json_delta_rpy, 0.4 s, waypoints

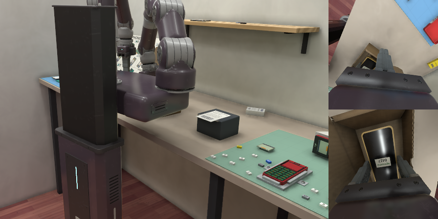R 325 154 913, 2 -17 -98, -98 18 -5, 75. L 329 337 1010, 1 -1 -100, 94 35 0, 0. Base. Camera -730 -822 1306, 72 62 -30, 66 -75 2

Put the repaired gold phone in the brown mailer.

{"right": {"position": {"x": 0.8, "y": 0.4, "z": -43.6}, "rotation": {"roll": 0.1, "pitch": -0.1, "yaw": 0.0}, "grip": 0.77}, "left": {"position": {"x": -0.2, "y": -0.1, "z": 0.1}, "grip": 0.05}, "base": {"forward": -0.1, "left": 0.1, "turn_left": 0.0}}
